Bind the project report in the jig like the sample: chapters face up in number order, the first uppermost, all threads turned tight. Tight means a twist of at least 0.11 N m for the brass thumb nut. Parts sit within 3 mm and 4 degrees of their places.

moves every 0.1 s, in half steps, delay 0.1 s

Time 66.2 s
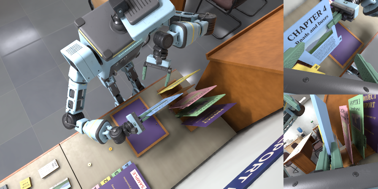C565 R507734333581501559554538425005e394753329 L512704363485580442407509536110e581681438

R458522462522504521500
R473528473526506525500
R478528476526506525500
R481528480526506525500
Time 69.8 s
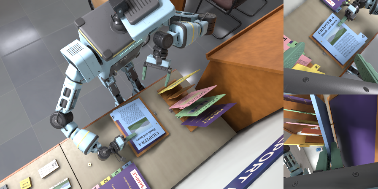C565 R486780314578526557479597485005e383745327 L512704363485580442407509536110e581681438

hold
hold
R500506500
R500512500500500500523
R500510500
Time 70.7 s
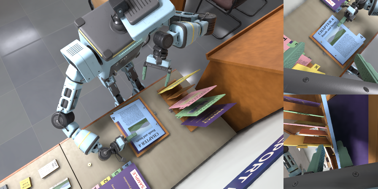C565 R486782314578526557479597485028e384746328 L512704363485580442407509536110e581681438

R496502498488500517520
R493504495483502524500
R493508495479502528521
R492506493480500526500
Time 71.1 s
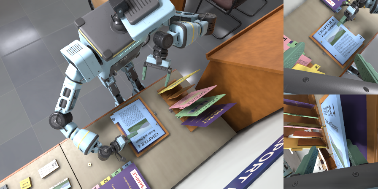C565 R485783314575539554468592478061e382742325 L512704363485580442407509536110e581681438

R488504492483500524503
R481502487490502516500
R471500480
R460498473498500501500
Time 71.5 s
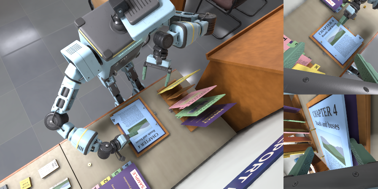C565 R483784312567557548454582468078e380735322 L512704363485580442407509536110e581681438

R454492468500500500494
R459468472
R472442479499498498490
R507430492494494489500
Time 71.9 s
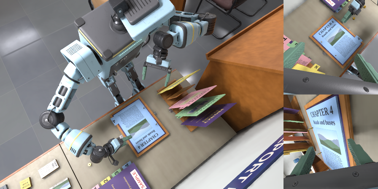C565 R474781306567557547453582468072e376730322 L512704363485580442407509536110e581681438

R539432504488492479496
R563450514486492473500
R575466516483490470497
R579474518482490468500
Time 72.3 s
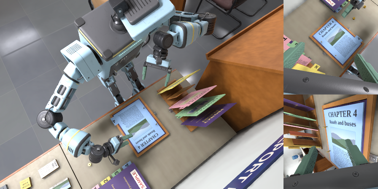C565 R480768306572552547466585459062e376728321 L512704363485580442407509536110e581681438

R579476518482490468496
R579476518482490468500
R579476518482490468497
R578476519482490468500
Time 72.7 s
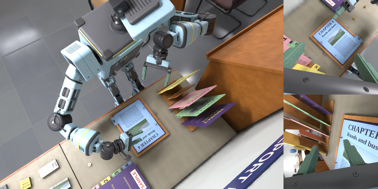C565 R497762310579540547490583446055e386738321 L512704363485580442407509536110e581681438

R578478519482490468497
R578476519482490468500
R578476519482490468496
R576476521482490468500
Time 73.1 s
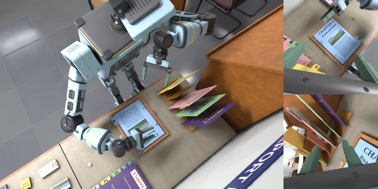C565 R515757314583526549514575435049e400747322 L512704363485580442407509536110e581680438

R576476521482490468497
R575476519483490470500
R575476519483490470496
R576476521482490468500
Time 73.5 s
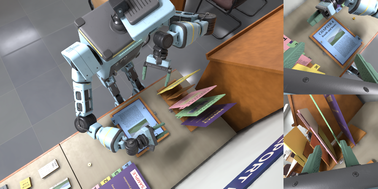C565 R531752319584513553536560428042e417753324 L512704363485580442407509536110e581680438

R572478519483490470500
R555482514488492476500
R537488511492494484500
R518494506
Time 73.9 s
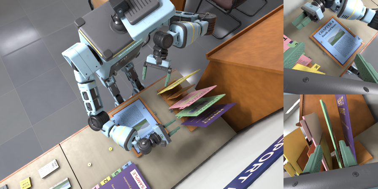C565 R546747323581501558553541426038e434754328 L512704363485580442407509536110e581680438

R506498501499500498500
hold
hold
R520500515
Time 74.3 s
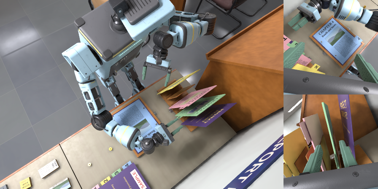C565 R549746323581500559555538425038e437754328 L512704363485580442407509536110e581680438

R538500531500502500500
R552500542
R559500545
R560502542497500500500
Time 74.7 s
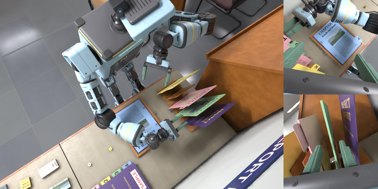C565 R557746330581500559554538425038e442754330 L512704363485580442407509536110e581681438

R554500538
R544500532
R533500525
R519500513
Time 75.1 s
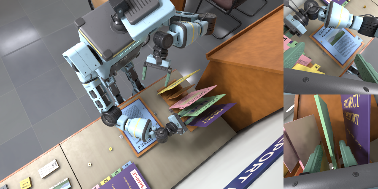C565 R568746338581500559555537425038e451753334 L512704363485580442407509536110e581680438

hold
hold
R499500498500500500462
hold
R500500500
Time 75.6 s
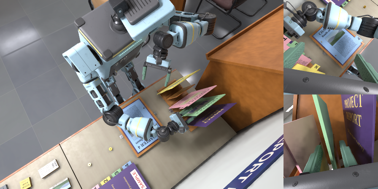C565 R570746339581500559555537425035e453752335 L512704363485580442407509536110e581681438

hold
hold
hold
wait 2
R488482492
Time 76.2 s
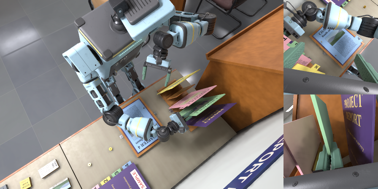C565 R570746339581500559554537425005e453752335 L512704363485580442407509536110e581681438

R472464479
R450452458
R429456444
R418466437
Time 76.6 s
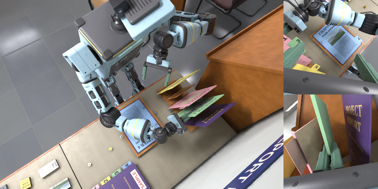C565 R564740335581501559554537424005e448751330 L512704363485580442407509536110e581681438

R416478437
R413486437
R413490437
R414494436
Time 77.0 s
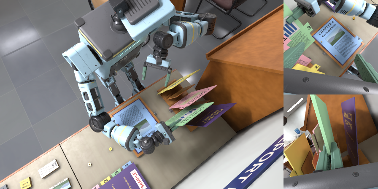C565 R546735321581501559554537425005e434750324 L512704363485580442407509536110e581681438

R414494436
R413494437503502500500
R413498444505502503500
R425510465513502510500
